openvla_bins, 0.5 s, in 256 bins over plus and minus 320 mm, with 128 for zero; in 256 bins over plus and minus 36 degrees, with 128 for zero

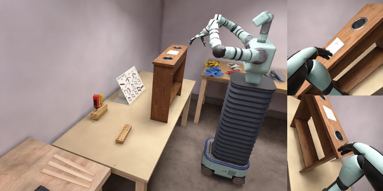R 606 -566 1973, -3 87 50, -98 7 -19, 81, tips 13 -21 98, 18 99 98, 3 100 99. L 457 -427 1704, -1 85 52, 94 19 -30, 81, tips 13 20 98, 18 -99 98, 3 -100 100. Base. Camera 1787, 4 -88 -47

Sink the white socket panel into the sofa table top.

130 128 127 128 128 128 255 128 128 128 128 128 128 128 128 128 130 128 127 128 128 129 255 128 128 128 128 128 128 128 128 128 128 128 128
